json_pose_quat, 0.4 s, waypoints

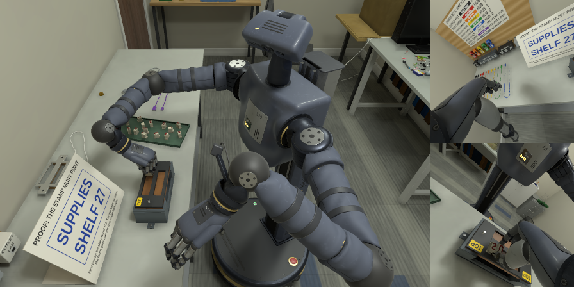R 492 -89 930, -1 0 -100, -91 42 1, 6, tips 15 32 124, 15 61 126, 7 45 63, -11 43 56, -22 42 51. L 461 338 1114, 0 0 -100, -100 0 0, 96, tips 15 12 123, 21 -106 124, 4 -106 125, -12 -107 122, -28 -104 102. Base. Camera 550 642 1690, -30 -68 -67, -91 41 0
{"right": {"position": [0.492, -0.089, 0.930], "rotation": [0.002, 0.538, -0.843, -0.003], "gripper": 0.006, "thumb": [0.015, 0.032, 0.124], "index": [0.015, 0.061, 0.126], "middle": [0.007, 0.045, 0.063], "ring": [-0.011, 0.043, 0.056], "little": [-0.022, 0.042, 0.051]}, "left": {"position": [0.461, 0.338, 1.114], "rotation": [0.000, 0.707, -0.707, 0.000], "gripper": 0.096, "thumb": [0.015, 0.012, 0.123], "index": [0.021, -0.106, 0.124], "middle": [0.004, -0.106, 0.125], "ring": [-0.012, -0.107, 0.122], "little": [-0.028, -0.104, 0.102]}, "base": [0.000, 0.000, 0.000]}

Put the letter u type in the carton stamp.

{"right": {"position": [0.491, -0.091, 0.919], "rotation": [-0.001, 0.537, -0.843, 0.001], "gripper": 0.000, "thumb": [0.016, 0.045, 0.119], "index": [0.017, 0.048, 0.120], "middle": [0.007, 0.045, 0.062], "ring": [-0.010, 0.043, 0.056], "little": [-0.021, 0.041, 0.051]}, "left": {"position": [0.461, 0.339, 1.114]}, "base": [0.000, 0.000, -0.001]}
